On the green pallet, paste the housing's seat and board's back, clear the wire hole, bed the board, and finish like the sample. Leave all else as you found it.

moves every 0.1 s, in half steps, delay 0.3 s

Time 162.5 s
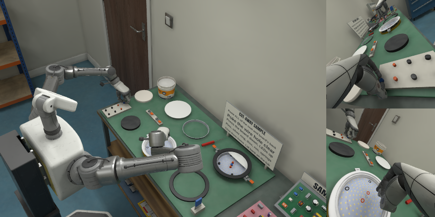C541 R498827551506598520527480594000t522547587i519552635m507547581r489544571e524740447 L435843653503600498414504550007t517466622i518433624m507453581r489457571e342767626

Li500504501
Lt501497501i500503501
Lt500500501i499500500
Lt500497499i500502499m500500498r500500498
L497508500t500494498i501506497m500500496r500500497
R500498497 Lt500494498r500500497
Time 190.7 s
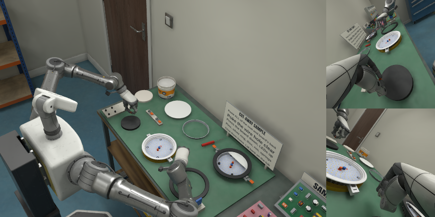C541 R525831527515585551523447582000t522547587i519551634m507547581r489544571e516769400 L453830612502600498413503550000t518459622i519437623m507453572r489455564e346757627

L571498407501500499500t500493498i501506497r499499498
L573498409501500499500t500493497i501507497m500500498
L573496409t500493497
L571498410t500493497
L568500413e593518468
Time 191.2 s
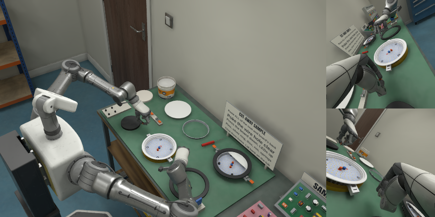C541 R525831527515585551523447582000t522547587i519551634m507547581r489544571e516769400 L472830587501600499414502550000t518459622i519438623m507452569r489454562e368761626

L564504417e589518464
L549520433
L532534456
L517540474
L508534483t500494498i501506497r500500499
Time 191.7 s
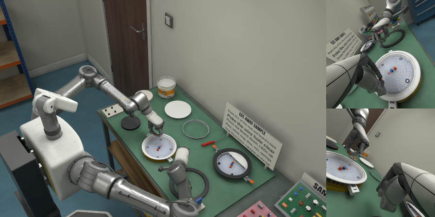C541 R525831527515585551523447582000t522547587i519551634m507547581r489544571e516769400 L491830564501600499414501550000t518459622i519438623m507452568r488454561e392766619

L503520491t500496499i501504499
L500506497t500497499i501503499m500500502r500501501
Lt500497499m500500503r501501503
Lt500497499m500501503
R497498500 Lt500497499r500500502
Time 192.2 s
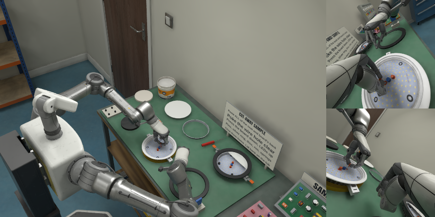C541 R525831527515585551523447582000t522547587i519551634m507547581r489544571e516769401 L497838556502600499414502550000t518459622i519438623m507452568r489454560e400774614

hold
R496498501 L496498501
R494498503 L494500503
L494500503
hold
hold
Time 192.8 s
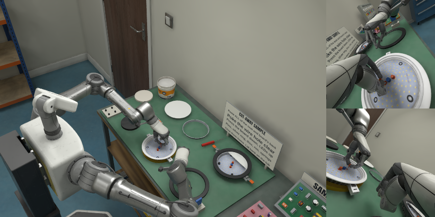C541 R525831527515585551523447582000t522547587i519551634m507547581r489544571e516769401 L497839556502600499414502550000t518459622i519438624m507453571r489455563e400774614

L496500499
L497504497
L496506496
L497506497
L496504499
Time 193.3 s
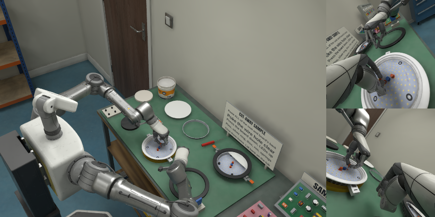C541 R525831527515585551523447582000t522547587i519551634m507547581r489544571e516769401 L497839556502600499414502550000t518459622i519438624m507453571r489455563e399774614

hold
L497498500
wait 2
L497500500
L497502500
L497504500
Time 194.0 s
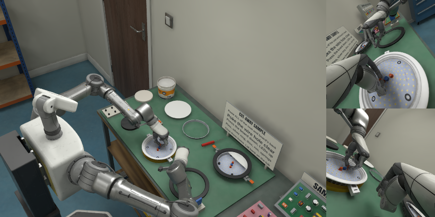C541 R525832527515585551523447582000t522547587i519551634m507547581r489544571e516769401 L497840556502600499414502550000t518459622i519438624m507453571r489455563e399776614

L497504500
L497504500
hold
L497502500
L497500500
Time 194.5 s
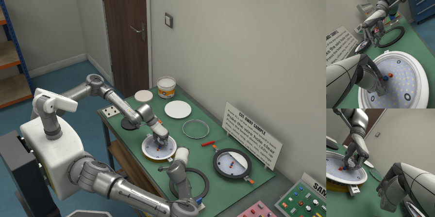C541 R525832527515585551523447582000t522547587i519551634m507547581r489544571e516769401 L497841556502600499414502550000t518459622i519438624m507453571r489455563e399776614

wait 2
L497500500
Li500503499m500500501
L497500500t500499500i500501500
Lt500501500i500499500m500500499
Lm500500499
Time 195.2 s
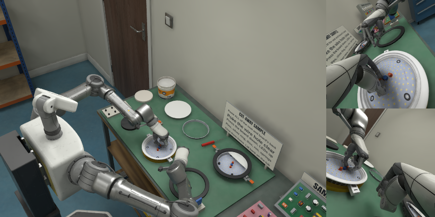C541 R525832527515585551523447582000t522547587i519551634m507547581r489544571e516769401 L497842556502600499414502550000t518459622i519438624m507453571r489455563e399777614

Lt500501500i500499500
Lt500501500i500499500
Lt500503500i500497500
Lt500504500i500496500
Lt499504500i499497500m500500504r500501503
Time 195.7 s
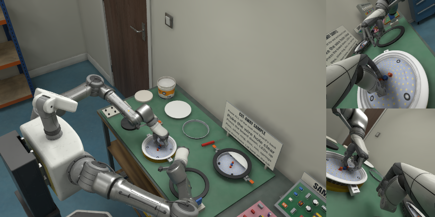C541 R525832527515585551523447582000t522547587i519551634m507547581r489544571e516769401 L497842556502600499414502550000t518461622i519436624m507453571r489455563e399777614

Li499499500m500500506r500501505
Lm500500506r500501505
L497490500t500501500m500500505r500501504
L497480500m500500502r500501503
L497466500m500500502
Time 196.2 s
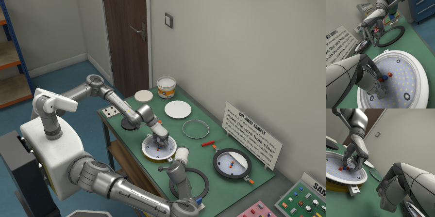C541 R525832527515585551523447582000t522547587i519551634m507547581r489544571e516769401 L497842556502600499414502550006t517465622i518432624m507453575r489456566e399777614

L494456503
L482444516500498500500
L462442533500494500500
L433454557499488501500
L410470580499484501500e400468542
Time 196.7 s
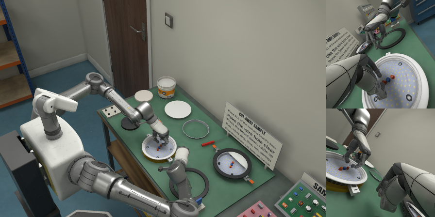C541 R525832527515585551523447582000t522547587i519551634m507547581r489544571e516769401 L496836556502600499414502550007t517466622i518432624m507453580r489457571e399773615

L399478592501482501500e386468539
L398482593500482503500e380470531
L398484593500482503500e380468522
R497496500 L399486594499482501500e376464513
R487496507499500501500 L401496596500482503500e383466503
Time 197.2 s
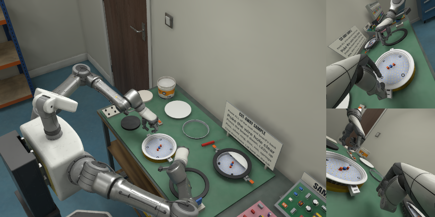C541 R525831527515585551523447582000t522547587i519551634m507547581r489544571e516769401 L479826572502600500409502540007t517466622i518432624m507453580r489457571e377764624

R479492519493500501500 L405502600500482503500e390468495
R462488536486502503500 L409512601500482503500
R447482549480502506500 L412518604501480501500
R434482556476500507500 L413528606501480501500
R428480562473500507500e528418620 L419530603501482501500
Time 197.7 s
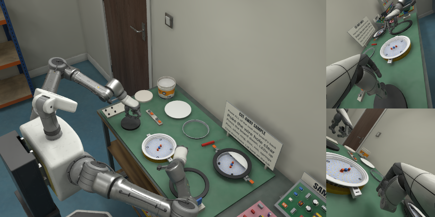C541 R523831529514586549523449583000t522547587i519551634m507547581r489544571e518767404 L453824598501600500403501525007t517466622i518432624m507453580r489457571e344756627

R427480563472500506500 L425530597501484501500
R433484563472500506500 L434528587500486500500e463486486
R451504561479500504500 L453520563500488500500
R471524558489502503500 L471512538501492501500
R489528543496502501500 L486504514
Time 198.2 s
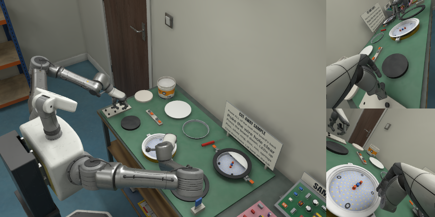C541 R506827543508595530526469591000t522547587i519551634m507547581r489544571e525749431 L431831625500600500400500508007t517466622i518432624m507453580r489457571e323751622

R497520525
R500510511
L500498497
hold
hold
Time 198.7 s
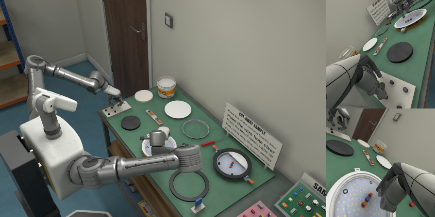C541 R499832556506598520528480594000t522547587i519551634m507547581r489544571e525746452 L424834635500600500400500502007t517466622i518432624m507453580r489457571e319749621

hold
hold
R501498496 L501496496
R503498494 L503496494
L503496494
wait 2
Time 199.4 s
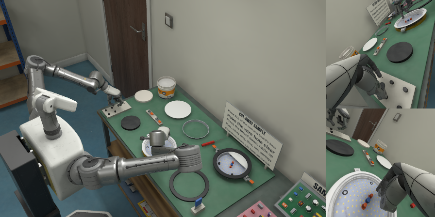C541 R499832557506598520528479594000t522547587i519551634m507547581r489544571e525747453 L424834635500600500400500502007t517466622i518432624m507453580r489457571e319749621

R494508494
R490518493 L499500496
R489522492e501518507 L496510487500500497500
R491522492 L491522480
R494522489 L490528479500500497500
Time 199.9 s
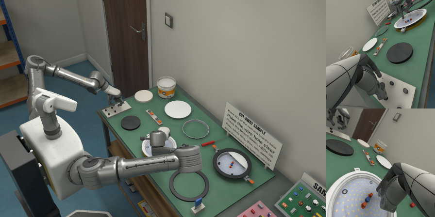C541 R499833556506598520528479594000t522547587i519551634m507547581r489544571e525748452 L424834635500600500400500502007t517466622i518432624m507453580r489457571e319749621

R496522487 L491530480500500494500
R497526486 L496526487
R497534486 L500522494
R498534487i501496499 L501518499
R498538487 L501512499
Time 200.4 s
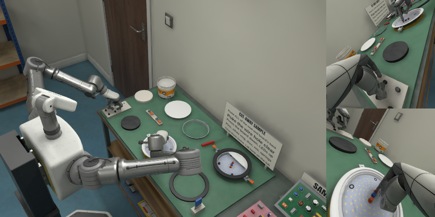C541 R497838555506598521527478594000t522547587i518554635m507547581r489544571e525752452 L423840631503600500400503502007t517466622i518432624m507453580r489457571e318752620

R500538489 L500508497
Ri501493498
Ri501492498 Lt500499500i500501500
Ri501491497 Lt500496501i500504501
Ri502491497
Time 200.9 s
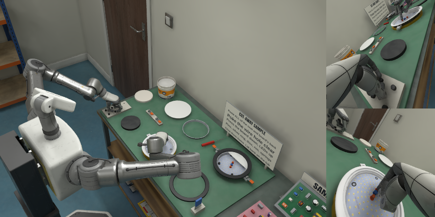C541 R496838553507597522527477593000t522547587i518558636m507547581r489544571e526755450 L422843631504600500400504502007t517466622i518432623m507453580r489457571e318755621

Lt501496501i501504501
Ri502490497 L499508499t501495500i501505500
Ri502489497 Lt501495500i501505500
Ri502488496 Lt500499500i500501500
Ri502486495 Lt500497498i500504498m500500499r500500499
